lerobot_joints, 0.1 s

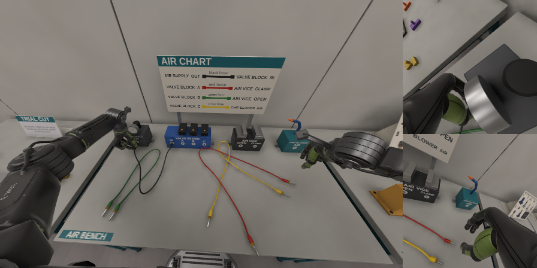R joints 108 83 -113 131 -130 78 -97, 409 -371 202, 1 0 -100, 87 -50 1, 28, tips 15 25 124, 24 68 126, 6 68 125, -10 40 66, -22 39 60. L joints 68 42 -76 50 67 -81 99, 574 415 46, 0 -43 -90, 0 -90 43, 8, tips 15 -29 124, 25 -53 126, 6 -52 124, -10 -41 57, -22 -41 52. Torso joints 457. Base. Camera 104 4 629, 71 4 -70, 5 -100 0
{"right_j1.pos": 107.6, "right_j2.pos": 83.5, "right_j3.pos": -112.8, "right_j4.pos": 131.1, "right_j5.pos": -129.5, "right_j6.pos": 77.8, "right_j7.pos": -96.6, "right_grip.pos": 29, "right_thumb_x.pos": 15.5, "right_thumb_y.pos": 24.9, "right_thumb_z.pos": 124.3, "right_index_x.pos": 24.1, "right_index_y.pos": 67.8, "right_index_z.pos": 125.5, "right_middle_x.pos": 6.3, "right_middle_y.pos": 68.1, "right_middle_z.pos": 125.3, "right_ring_x.pos": -9.7, "right_ring_y.pos": 40.4, "right_ring_z.pos": 65.7, "right_little_x.pos": -21.7, "right_little_y.pos": 38.8, "right_little_z.pos": 60.0, "left_j1.pos": 68.2, "left_j2.pos": 42.5, "left_j3.pos": -75.9, "left_j4.pos": 50.2, "left_j5.pos": 66.8, "left_j6.pos": -81.0, "left_j7.pos": 98.9, "left_grip.pos": 8, "left_thumb_x.pos": 14.6, "left_thumb_y.pos": -29.4, "left_thumb_z.pos": 124.2, "left_index_x.pos": 24.6, "left_index_y.pos": -52.6, "left_index_z.pos": 125.6, "left_middle_x.pos": 6.3, "left_middle_y.pos": -51.7, "left_middle_z.pos": 124.2, "left_ring_x.pos": -9.9, "left_ring_y.pos": -41.2, "left_ring_z.pos": 56.9, "left_little_x.pos": -21.8, "left_little_y.pos": -41.1, "left_little_z.pos": 51.8, "t1.pos": 456.7, "forward.pos": 0.0, "left.pos": 0.0, "turn_left.pos": 0.0}

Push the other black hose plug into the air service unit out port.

{"right_j1.pos": 107.6, "right_j2.pos": 83.5, "right_j3.pos": -112.8, "right_j4.pos": 131.1, "right_j5.pos": -129.5, "right_j6.pos": 77.8, "right_j7.pos": -96.6, "right_grip.pos": 29, "right_thumb_x.pos": 15.4, "right_thumb_y.pos": 25.0, "right_thumb_z.pos": 124.3, "right_index_x.pos": 24.1, "right_index_y.pos": 67.8, "right_index_z.pos": 125.6, "right_middle_x.pos": 6.3, "right_middle_y.pos": 68.0, "right_middle_z.pos": 125.3, "right_ring_x.pos": -9.7, "right_ring_y.pos": 40.4, "right_ring_z.pos": 65.4, "right_little_x.pos": -21.6, "right_little_y.pos": 38.8, "right_little_z.pos": 60.1, "left_j1.pos": 68.3, "left_j2.pos": 42.6, "left_j3.pos": -75.9, "left_j4.pos": 50.2, "left_j5.pos": 66.8, "left_j6.pos": -81.0, "left_j7.pos": 98.8, "left_grip.pos": 0, "left_thumb_x.pos": 16.6, "left_thumb_y.pos": -54.4, "left_thumb_z.pos": 115.2, "left_index_x.pos": 20.6, "left_index_y.pos": -39.6, "left_index_z.pos": 119.6, "left_middle_x.pos": 5.1, "left_middle_y.pos": -42.7, "left_middle_z.pos": 119.2, "left_ring_x.pos": -9.8, "left_ring_y.pos": -43.3, "left_ring_z.pos": 55.5, "left_little_x.pos": -21.6, "left_little_y.pos": -41.5, "left_little_z.pos": 50.9, "t1.pos": 456.7, "forward.pos": 0.0, "left.pos": 0.0, "turn_left.pos": 0.0}
